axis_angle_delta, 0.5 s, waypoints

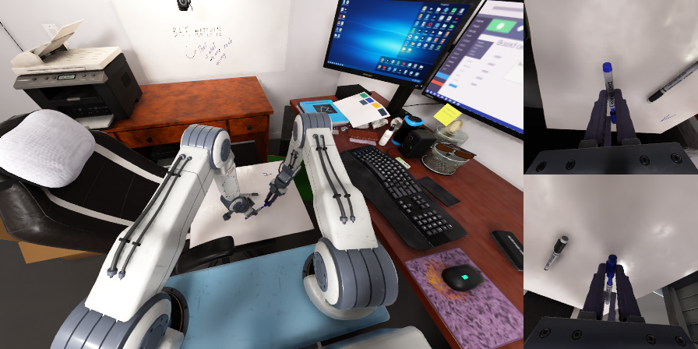R 703 -151 594, -7 41 -91, -90 -41 -12, 15. L 664 -70 594, 22 -36 -91, 90 43 5, 11. Camera 237 -17 1361, 65 -14 -75, -21 -98 0

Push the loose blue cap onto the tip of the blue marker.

right position: -1.5 3.2 0.0; gripper: 0.0
left position: 0.0 0.0 0.0; gripper: 0.0
